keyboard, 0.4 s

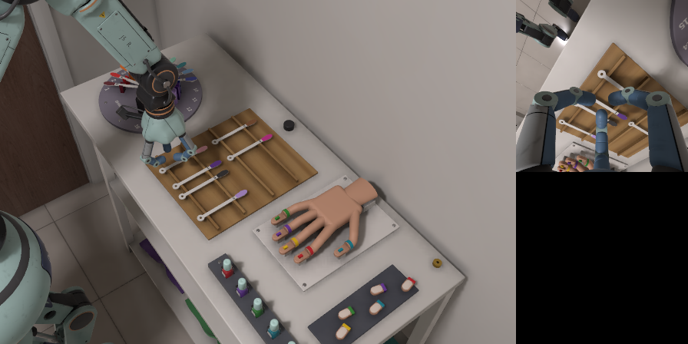R -193 956 833, 0 100 2, 71 -1 70, 21, tips 0 -19 133, 16 9 133, -16 9 133. Base. Camera 1829, 0 77 64, 100 0 0

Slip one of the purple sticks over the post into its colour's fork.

> d10 f32 s32 q2
